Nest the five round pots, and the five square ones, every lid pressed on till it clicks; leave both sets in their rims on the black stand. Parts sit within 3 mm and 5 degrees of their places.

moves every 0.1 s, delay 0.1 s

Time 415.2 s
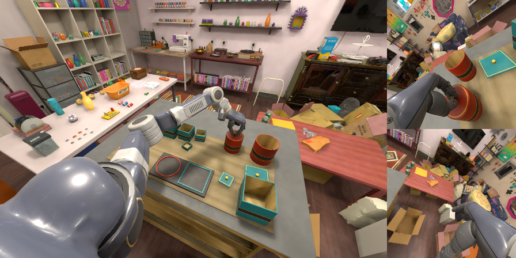C540 R657551278500600500576500565096t515488623i521606624m504606625r487607622l472604602e624557211 L550617382507600504400506503002t515462624i524447625m506442627r490457556l478458551e458579342 E536540

hold
hold
L499511500
L499513500
L499514500
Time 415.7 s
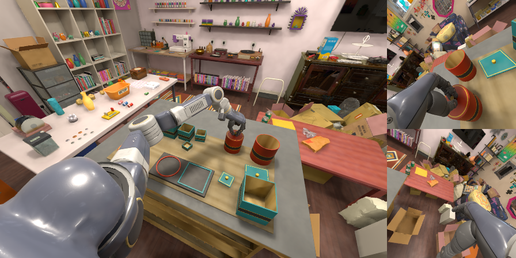C540 R658551278500600500576500565096t515488623i521606624m504606625r487607622l472604602e624557211 L550617383507600504400507503002t515462624i524447625m506442627r490457556l478458551e458579342 E536540

L499515500
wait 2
L499518500
L499520500
L499521500
L499522500
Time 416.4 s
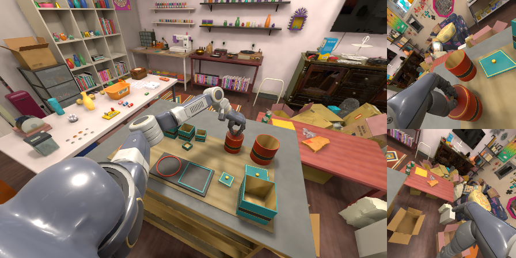C539 R658551278500600500576500565096t515488623i521606624m504606625r487607622l472604602e624557212 L551617383507600504400507503002t515462624i524447625m506442627r490457556l478458551e459580343 E536540

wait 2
L499524500
L499527500
L499528500
L499529500
hold
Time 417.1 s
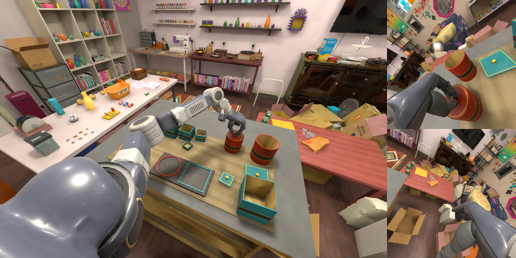C539 R658550278500600500576500565096t515488623i521606624m504606625r487607622l472604602e625557213 L551617384507600505400507503002t515461623i524447625m506442626r490457556l478458551e459580343 E536540

hold
L499512500e498501500
L499496500
L499488500
L498482499
L497482496
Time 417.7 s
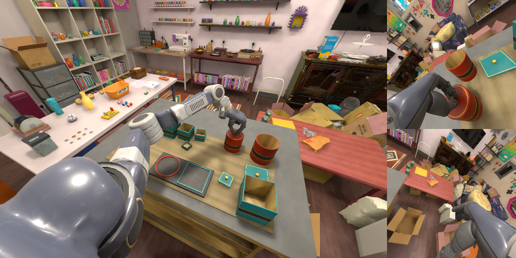C540 R657551278499600500576501565096t515488623i521606624m504606625r487607622l472604602e623556210 L550614382505600503400505503002t515462624i524447625m506442626r490457556l478458551e457576341 E536540

L497487496
hold
hold
hold
hold
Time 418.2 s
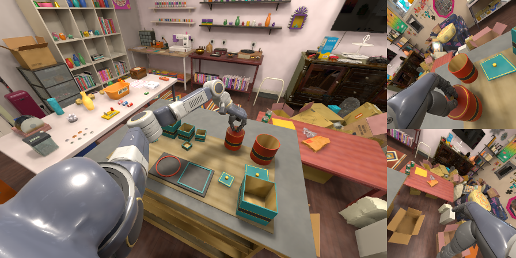C540 R657550278499600500576501565096t515488623i521606624m504606625r487607622l472604602e623556210 L550610382506600503400506503002t515462624i524447625m506442626r490457556l478458551e457575342 E536540

hold
L499493499
L500487499
L502478498
L505470496e508482503
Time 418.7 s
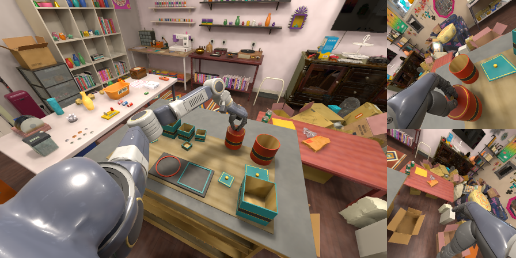C540 R657550278499600500576500565096t515488623i521606624m504606625r487607622l472604602e623556210 L550607382506600503400506503002t515462624i524447625m506442626r490457556l478458551e458573343 E536540

L512461492500499500500e512475503
L519457488500497500500e517474502
L527458485501496500500e525475501
L532462483501496500500e529474499
L537468480500496500500e531475496
